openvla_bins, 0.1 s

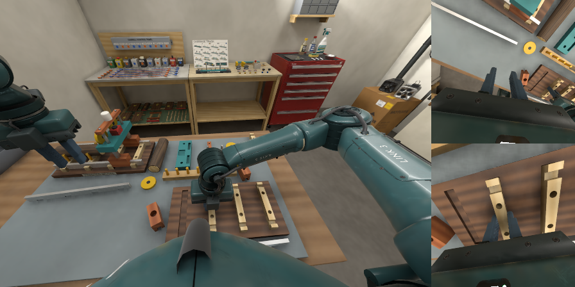R -14 201 460, -3 74 67, 100 -3 9, 20. L -354 41 352, 0 74 67, 94 -22 24, 30. Base. Camera 509, 0 -74 -67

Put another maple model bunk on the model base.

127 129 129 127 131 127 22 128 128 128 128 128 128 69 128 128 128
